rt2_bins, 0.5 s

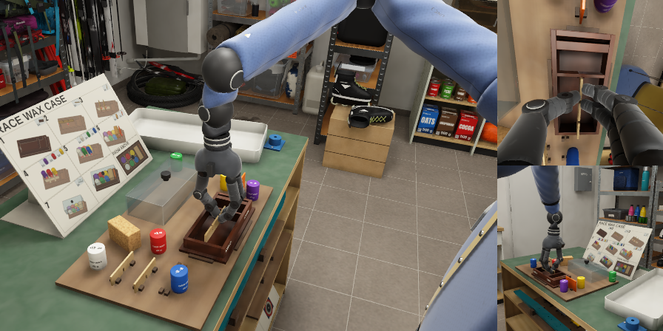R 680 -41 67, -8 0 -100, -94 -34 7, 0, tips 0 -10 176, 15 11 178, -15 11 177. Camera 146 590 687, 51 -70 -51, -79 -61 6

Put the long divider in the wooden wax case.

0 127 129 117 123 127 128 255 128 128 128 128 128 128 128 128 128
